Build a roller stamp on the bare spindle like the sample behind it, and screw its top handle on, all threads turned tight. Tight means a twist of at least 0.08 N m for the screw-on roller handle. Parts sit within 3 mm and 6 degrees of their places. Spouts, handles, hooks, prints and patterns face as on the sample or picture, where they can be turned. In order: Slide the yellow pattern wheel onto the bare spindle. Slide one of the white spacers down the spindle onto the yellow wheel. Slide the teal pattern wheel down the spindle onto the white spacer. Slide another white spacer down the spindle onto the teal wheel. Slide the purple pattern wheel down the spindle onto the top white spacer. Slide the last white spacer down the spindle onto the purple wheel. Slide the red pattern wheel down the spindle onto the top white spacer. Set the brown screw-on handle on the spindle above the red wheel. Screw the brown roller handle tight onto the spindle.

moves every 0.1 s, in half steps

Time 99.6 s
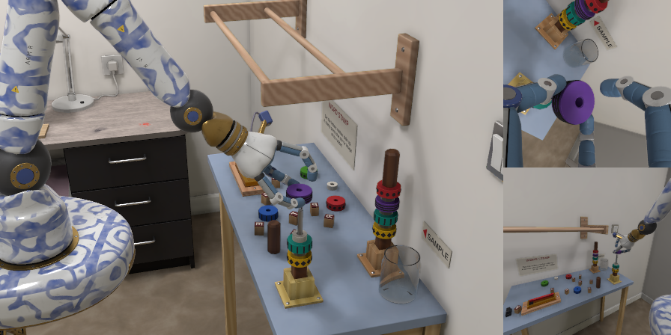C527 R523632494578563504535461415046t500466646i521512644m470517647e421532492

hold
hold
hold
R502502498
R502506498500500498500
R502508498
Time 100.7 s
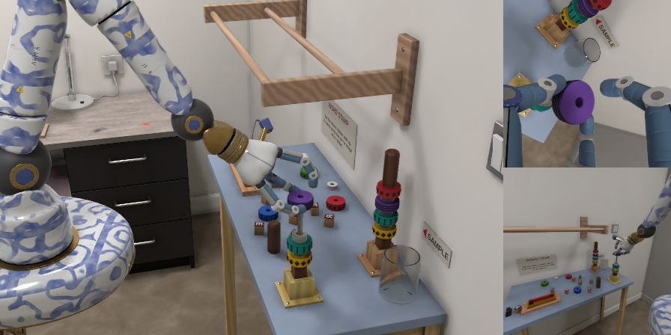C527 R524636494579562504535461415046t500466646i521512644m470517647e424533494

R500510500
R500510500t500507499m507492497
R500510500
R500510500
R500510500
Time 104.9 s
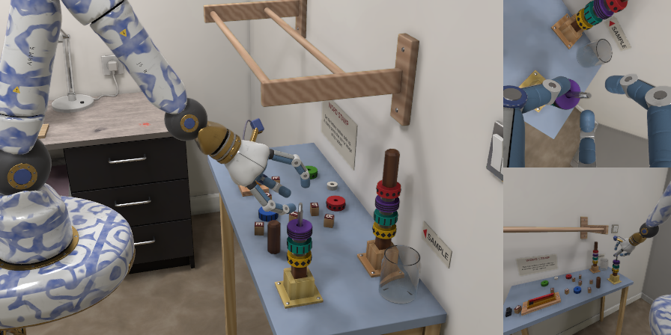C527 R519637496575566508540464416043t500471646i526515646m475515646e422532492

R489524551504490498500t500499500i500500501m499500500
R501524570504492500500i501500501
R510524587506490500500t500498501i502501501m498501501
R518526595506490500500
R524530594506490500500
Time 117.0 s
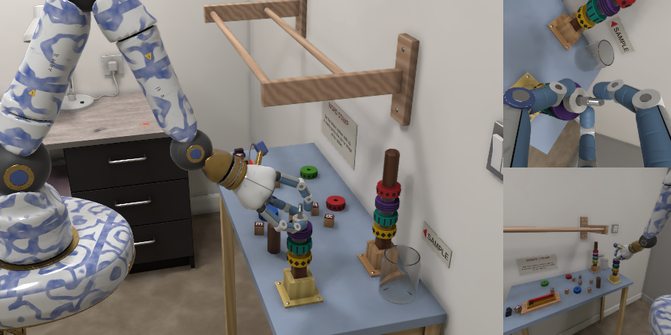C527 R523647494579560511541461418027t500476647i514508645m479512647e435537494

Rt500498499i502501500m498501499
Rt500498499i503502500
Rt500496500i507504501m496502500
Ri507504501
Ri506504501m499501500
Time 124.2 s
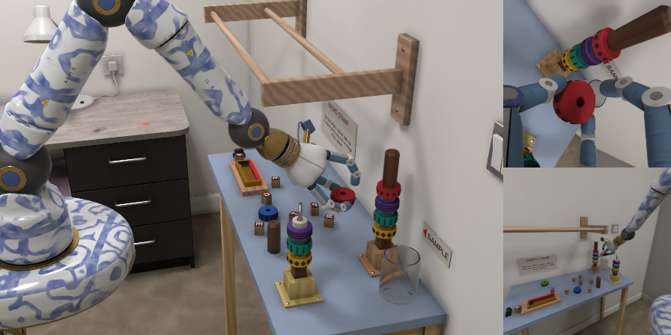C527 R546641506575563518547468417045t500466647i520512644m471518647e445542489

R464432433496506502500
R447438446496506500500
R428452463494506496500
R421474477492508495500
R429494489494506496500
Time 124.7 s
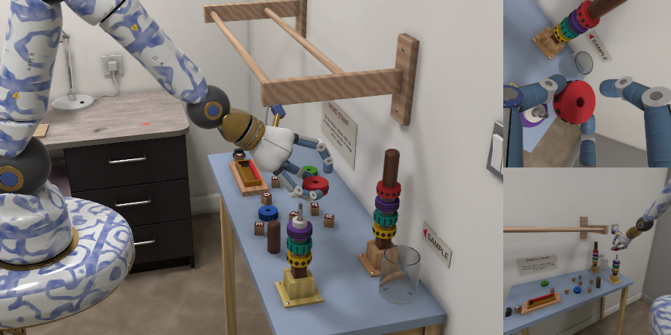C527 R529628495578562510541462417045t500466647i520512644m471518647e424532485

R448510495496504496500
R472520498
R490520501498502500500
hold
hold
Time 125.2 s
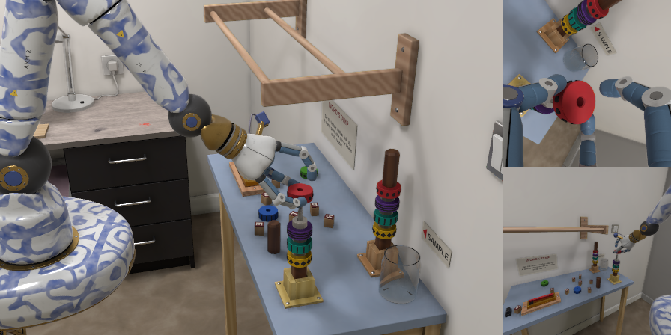C527 R523632494579561508539460417045t500466647i520512644m471518647e421531486

hold
R500502500502502500500
R502504500504504500500
R502506498504506500500
R500508498
R500510500
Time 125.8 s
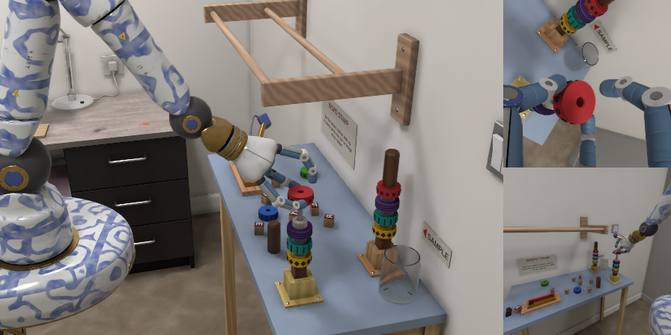C527 R523633494579561507536462415045t500466647i520512644m471518647e423532487

R500510500e509502509
R500510500
R500510500
R500510500
R500510500
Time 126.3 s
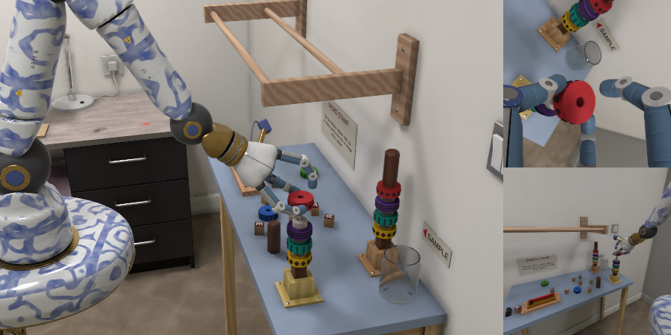C527 R524636494579561507536462415045t500466647i520512644m471518647e425533488

R498510500
R498510500
R500510500
R500510500m506490498
R500510500
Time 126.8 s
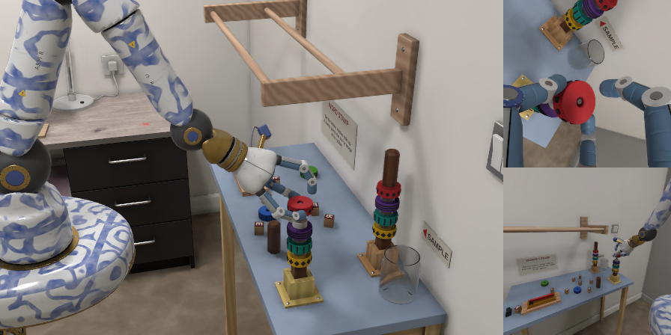C527 R523639494579561507536462415045t500466647i520512644m471518647e428534489

R500510500
R500510500
R500510500
R500508500
R500510500
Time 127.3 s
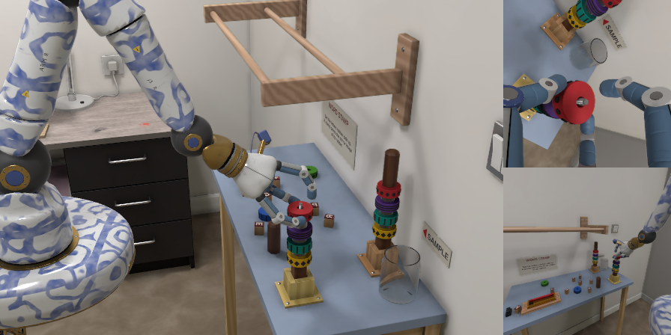C527 R524642494579561507536462415046t500467647i520512644m470518647e431535489

R500508500
hold
hold
hold
R500500500500492500500
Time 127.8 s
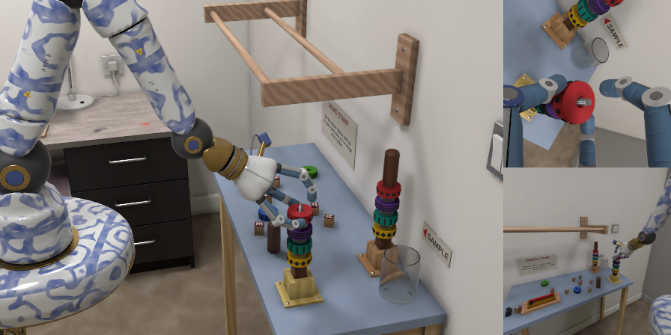C527 R524643494579561508537462415046t500467647i520512644m470518647e432535490

R500500500500488500500
R500500498500492500500
hold
hold
hold
R500502500t500506498m506493498
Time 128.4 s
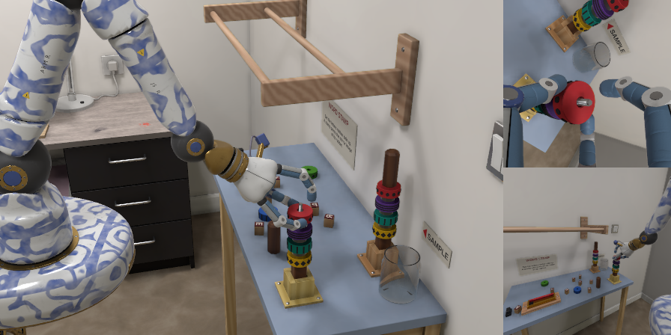C527 R524643494579561512541462417046t500467647i520512644m470518647e432535488

Rt500502499m502497499
Rt500499500i501500500m499500500
R500498500t500499500i501501500m499500500
R500496500t500498500i502501500m498501500
R500494500t500498500i503502500m498501500
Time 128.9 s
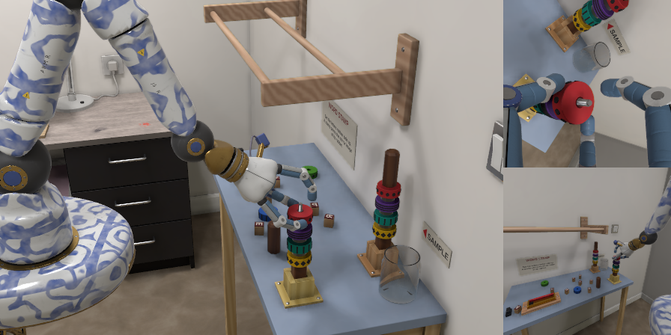C527 R524643494579561512541462417050t500464647i522513644m468519647e432535488

R498488498t500495500i508504501m495502500
R498482498t500495500i511506502
R500486500i510506502m498501499
Ri507504501
Ri504502501
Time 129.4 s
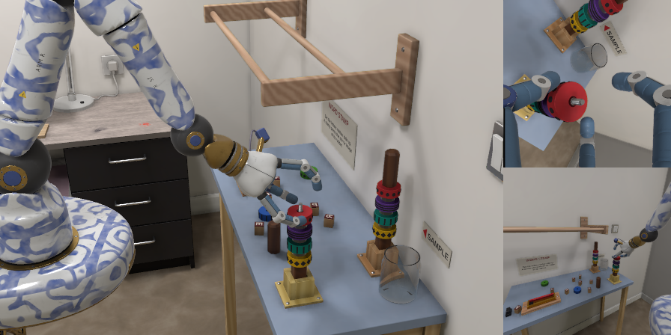C527 R524640494579561512541462417065t500459647i534520646m464521646e429534487

hold
R498496500t500503500i498499500m502499500
R498480500498498500500t500505500i496498500m507496500
R498466500496496500500t500505500m508495500
R492466503490490499500t500505500i496498500m504498500
R485476507480484499500t500505500i496498500m503498500
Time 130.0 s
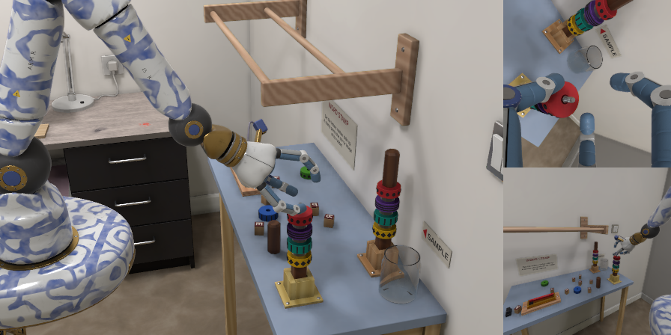C527 R523634495578561512544459420054t500465647i531518646m471517646e424532486

R479486513468472498500t500501500i499500500m501500500
R473492518458464497500t500505499i494497499m507496499
R470500526452458497500t500502500i499499500m501499500
R474506536450456495500t500505499i495497499m505497499
R479514545450454495500t500499501i500500501m498501501
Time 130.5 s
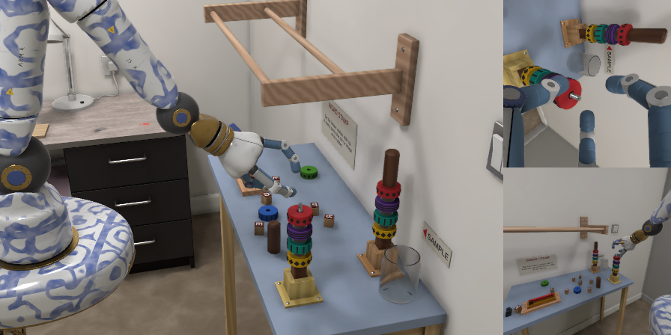C527 R516633501576563514563433461044t500470646i527516646m475515646e417530487

R483520547452452495500
R489528547452450493500
R495532546452450493500i501500500
R499538546452450493500
R499540546454452493500
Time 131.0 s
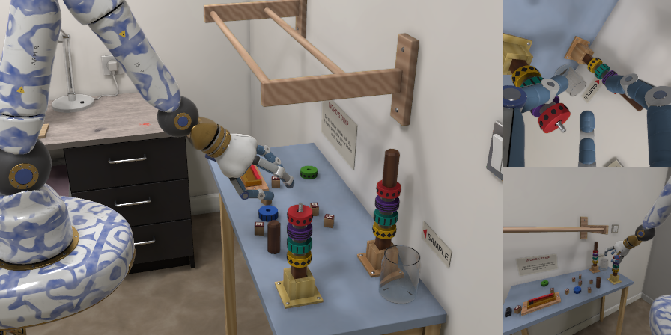C527 R513641514573566519562425524047t500469647i527516647m473516647e422532494

R501544546454450493500
R503544546456450495500e531522550
R503544544456448495500
R503544542456448497500
R503544538456448499500
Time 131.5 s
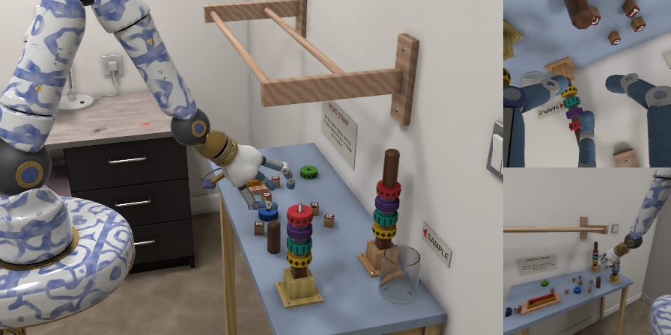C527 R513654526566572523533445577047t500468647i527516647m473516647e431539507

R504542536460452501500
R502546528468460502500
R503550518476468500500
R501548510486482501500
R500540504496494500500
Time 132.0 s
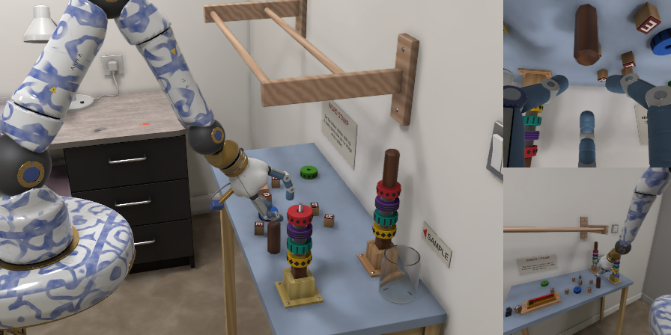C527 R514667533557579523504469595047t500468647i527516647m473516647e439546517

R500522500
hold
hold
hold
R498516498
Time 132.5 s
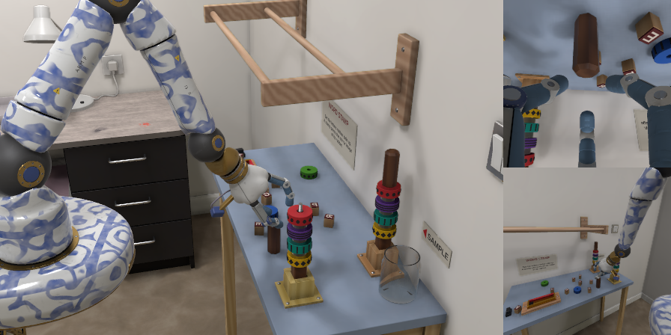C527 R514670533557578524503469595047t500468647i527516647m473516647e440548518

R494530498
R496536498
R498538498
R500534500
R500528500
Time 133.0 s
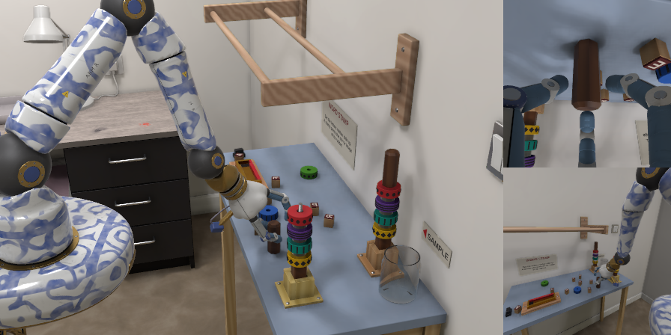C527 R513680533557578524503469595047t500468647i527516647m473516647e445555524

R498516500
hold
hold
hold
Rt500504500i497499500m503498500
Rt500510500i493496500m508495500
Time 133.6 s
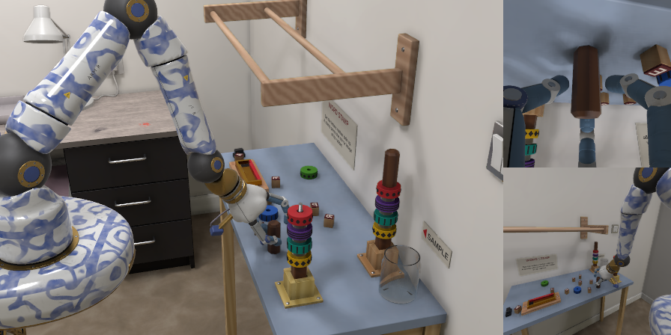C527 R513681533557578524503469595043t500471647i526515647m474515647e446557525

Rt500513500i490494500m511494500
Rt500503499i497498499m504498499
Rt500505497i493496497m507496497
Rt500505497i493495496m505497497
R500496500t500507498m505497498
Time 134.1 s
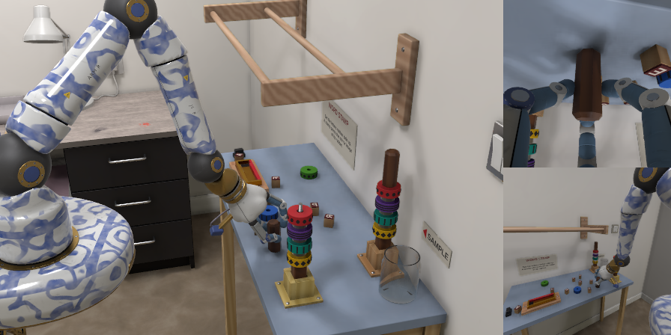C527 R513681533557578524503469595026t500478646i520513646m485509645e446557525

R500478498i495494498
R500458494500502500500i495493498
R501436480502506498500
R504420466504512496500i495492497
R505414456506516494500
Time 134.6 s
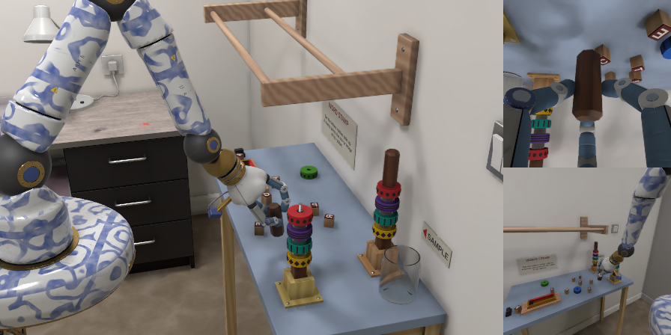C527 R514665527560577522508467594026t500478647i520513646m486509645e439547517

R505414452506516494500
R507416452504516496500
R509414451504518498500
R507412454502518500500
R507410458502518502500
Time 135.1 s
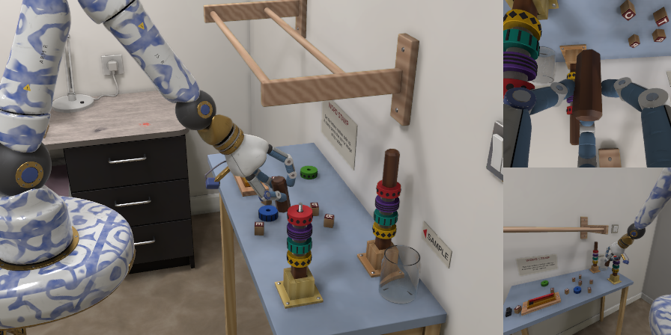C527 R515642514565575515522463590026t500478647i520513646m486508645e424534500

R509410460502518506500i496492498
R515414455499518508500
R524424443495518508500
R528440440493518510500
R528466446493514512500
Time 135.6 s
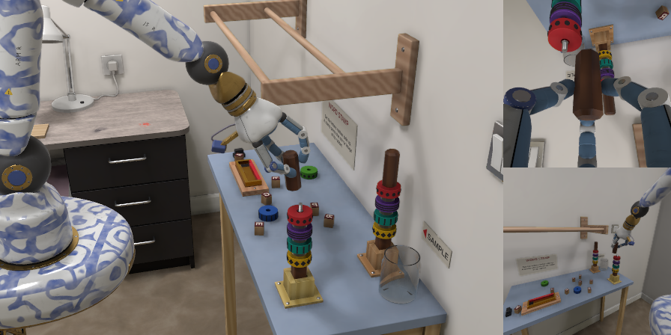C527 R521622500560580502540468586026t500478647i521512647m486509644e414530487

R525488454495510510500
R518506469496508504500
R507516486498504502500
R500514498i494492497m500500499
R500506500
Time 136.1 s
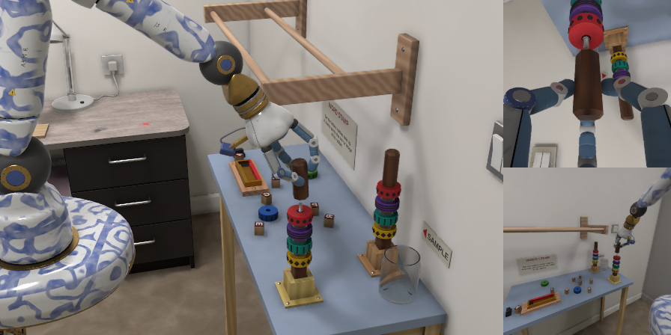C527 R523624494557582498545471585026t500478647i521512647m486509644e418530487

hold
hold
R500500498
R502502498500500504500
R502506498499500508500
R502506498501500510500
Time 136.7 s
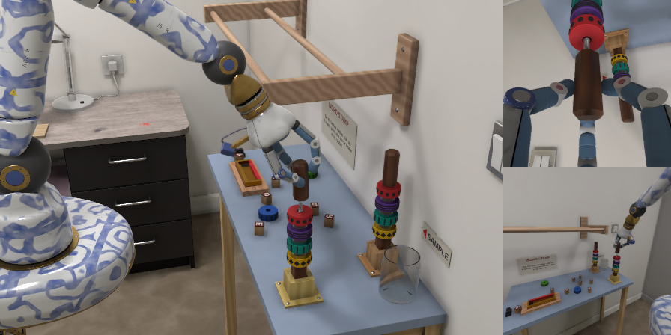C527 R524625494554584498546473585026t500478647i521512647m485509644e420531487

R502506498501500508500
R500508498
R500508500m500500501
R500508500
R500508500
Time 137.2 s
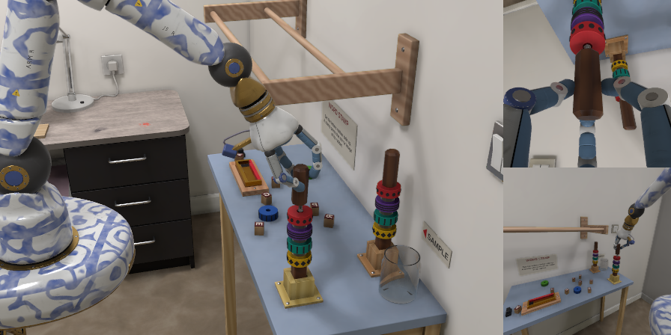C527 R524627494551586498547474585027t500478647i521512647m485509645e422532487

R500508500i494493497m502498499
R500510500
R500498500
hold
hold
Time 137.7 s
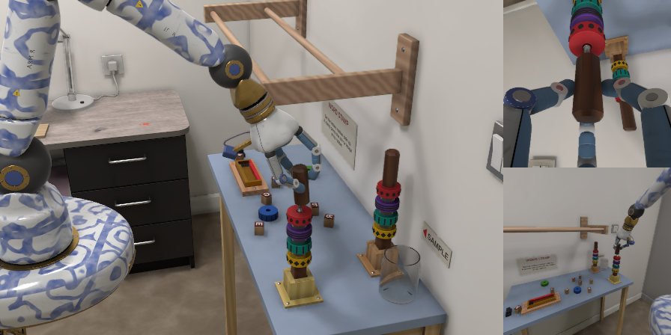C527 R524627494551586498547474585025t500478647i520513646m486508644e422532487

hold
hold
hold
hold
R500502500
R500506500
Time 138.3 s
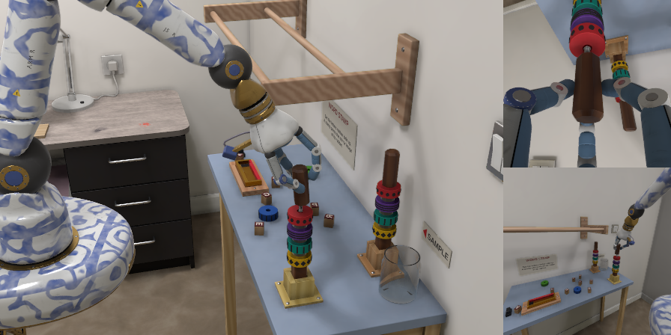C527 R524628494552586498547474585025t500478647i520513646m486508644e422532487

R500508500
R498510498
R500498500
R500496500
R500498500
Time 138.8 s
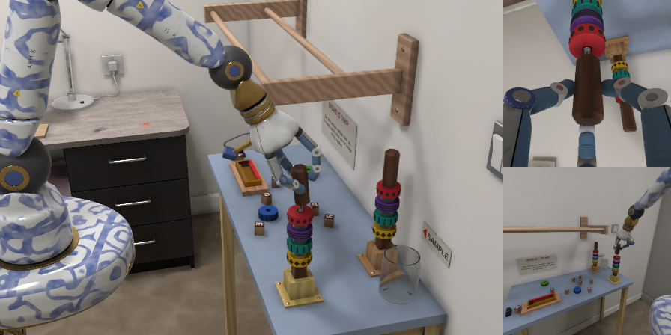C527 R524628494551586498547474585025t500478647i520513646m486508644e423532487

hold
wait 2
R500498498500500504500
R502498498499500510500
R504498500501500514500
R504500500501500512500
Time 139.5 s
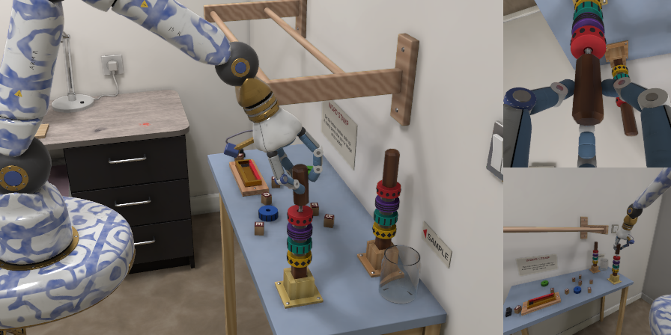C527 R524628494546589498548477585025t500478647i520513646m486508644e425532487

R502498500500500506500
R500498500
hold
hold
hold
R498502500
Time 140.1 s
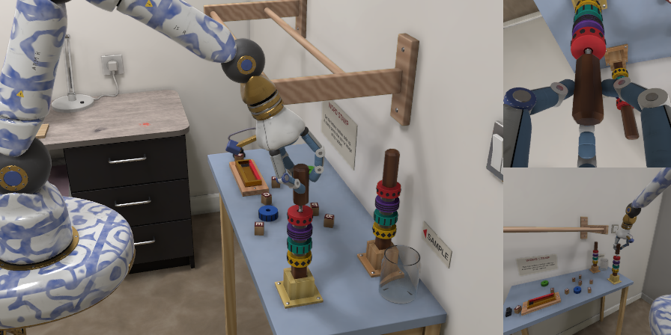C527 R524628494544590498549478585025t500478647i520513646m486508644e426533487

hold
R500504500
R500506500
R500506500
R500504500
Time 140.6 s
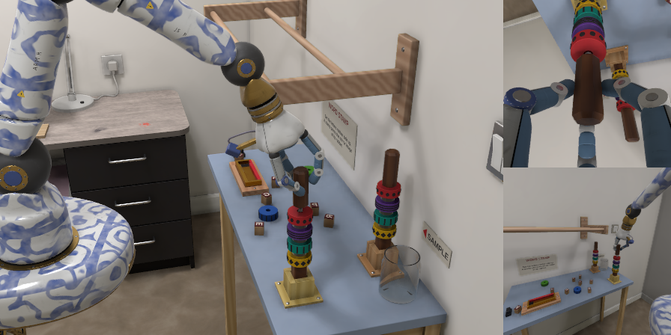C527 R524629494544590498549478585025t500478647i520513646m486508644e426533487

R500504500
R500504500
R498504500
R498504500
R500504500
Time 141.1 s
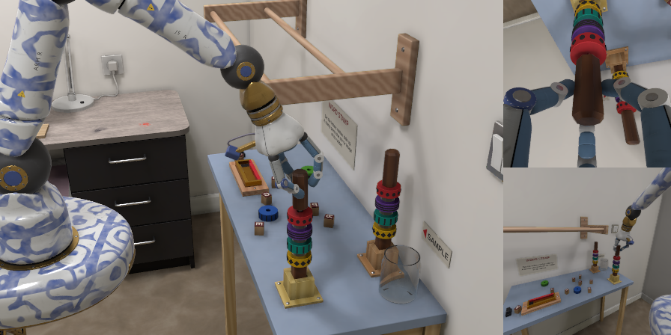C527 R524631494544590498549478585025t500478647i520513646m486508644e427533488

R502506500
R500506500
Rt500505498i495491497
R500498500
hold
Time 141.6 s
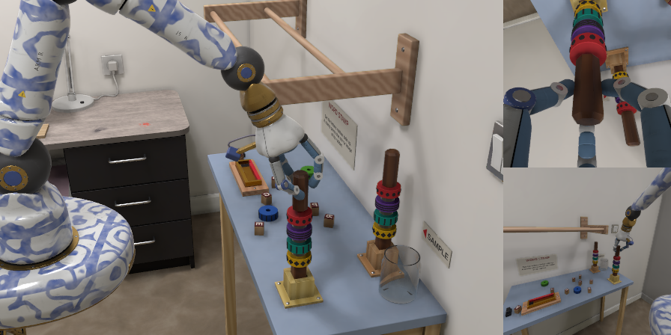C527 R524631494544590498549478585025t500478647i520512646m486508644e427533488

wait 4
Rt500503499i497496499
Rt500501500i499500500
Rt500499500i501500500m499501500
Rt500498500i502500500m498501500
Rt500497499i502500499m497502500
Rt500497500i503501500
Rt500496500i504502500m493504501
Rm493504502
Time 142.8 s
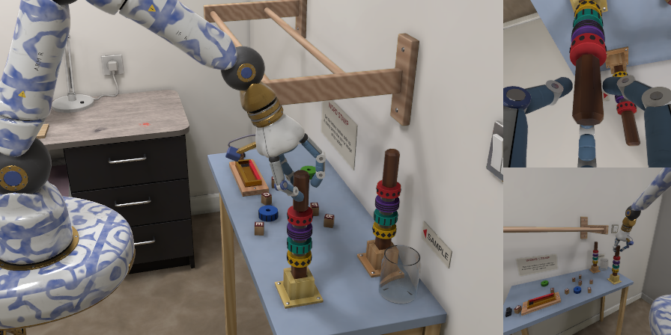C527 R524631494544590498549478585036t500473647i524515647m481511645e427533488

Ri501500500m493504502
hold
R500500500500500506500
R500500500501500512500
R500500500501500518500
